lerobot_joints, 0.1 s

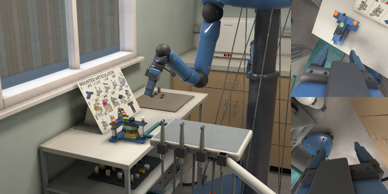R joints 45 -1 114 0 -114 -45, 319 -456 912, 0 0 -100, 0 -100 0, 94. L joints 92 7 125 0 -108 -47, 67 649 1033, -1 42 -91, 70 -65 -30, 70. Torso joints 740. Base. Camera -1419 1698 1563, 79 -55 -29, -57 -82 -1
{"right_j1.pos": 45.2, "right_j2.pos": -0.6, "right_j3.pos": 114.5, "right_j4.pos": 0.0, "right_j5.pos": -113.9, "right_j6.pos": -45.2, "right_grip.pos": 100, "left_j1.pos": 91.8, "left_j2.pos": 7.0, "left_j3.pos": 125.4, "left_j4.pos": 0.2, "left_j5.pos": -107.8, "left_j6.pos": -47.1, "left_grip.pos": 75, "t1.pos": 740.1, "forward.pos": 0.0, "left.pos": 0.0, "turn_left.pos": 0.0}

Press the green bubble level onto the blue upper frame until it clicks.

{"done": true}
